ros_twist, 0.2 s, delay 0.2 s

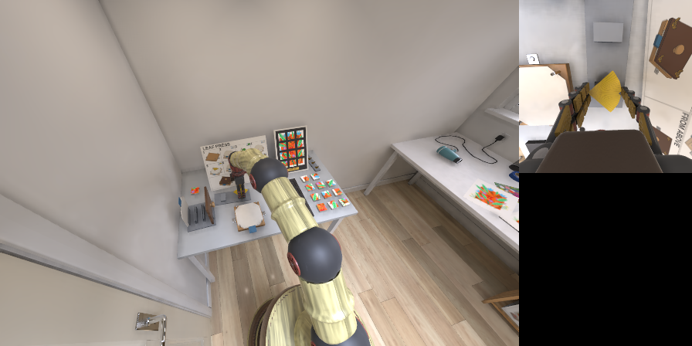R 725 267 52, 1 0 -100, 98 20 1, 66. Base. Camera 61 191 929, 68 -4 -73, -6 -100 0

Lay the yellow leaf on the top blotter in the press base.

twist: {linear: {x: -0.033, y: -0.010, z: 0.035}, angular: {x: 0.00, y: 0.00, z: 0.00}}
gripper: {position: 0.066}
cmd_vel: {linear: {x: 0.000, y: 0.000}, angular: {z: 0.00}}
